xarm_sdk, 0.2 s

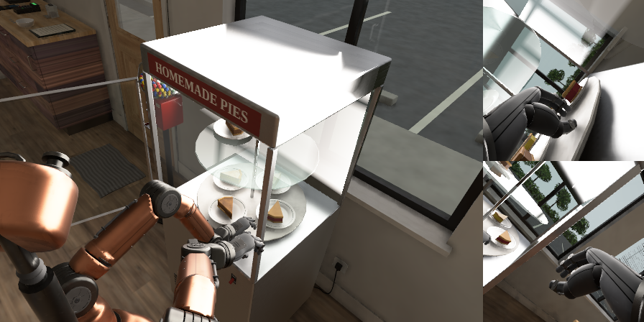R 434 -69 298, 46 -6 -89, 88 -10 46, 16, tips 13 25 105, 18 53 105, 4 54 105, -11 54 102. L 675 128 19, 63 -2 -78, -78 5 -63, 15, tips 12 -26 104, 18 -54 105, 4 -54 105, -11 -54 102. Camera -24 -434 1077, 58 53 -62, 71 -70 6
right.set_servo_cartesian([433.8, -69.3, 298.4, 152.5, 0.5, 83.5])
right.set_gripper_position(170)
right.move_thumb(13.0, 24.8, 104.7)
right.move_index(17.7, 53.3, 105.1)
right.move_middle(3.5, 53.7, 105.4)
right.move_ring(-10.9, 54.3, 101.9)
left.set_servo_cartesian([675.4, 128.1, 19.3, -141.3, 0.9, -93.0])
left.set_gripper_position(157)
left.move_thumb(12.4, -26.0, 104.1)
left.move_index(17.8, -53.5, 105.2)
left.move_middle(3.7, -53.6, 105.4)
left.move_ring(-10.6, -54.3, 102.3)

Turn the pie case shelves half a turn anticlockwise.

right.set_servo_cartesian([435.1, -69.0, 297.8, 152.6, 0.5, 83.5])
right.set_gripper_position(173)
right.move_middle(3.6, 53.8, 105.5)
left.set_servo_cartesian([685.7, 113.6, 10.8, -141.8, 0.4, -92.5])
left.set_gripper_position(364)
left.move_thumb(14.4, -6.6, 106.1)
left.move_index(17.8, -53.0, 105.0)
left.move_middle(3.7, -53.7, 105.5)
left.move_ring(-10.5, -53.8, 102.3)
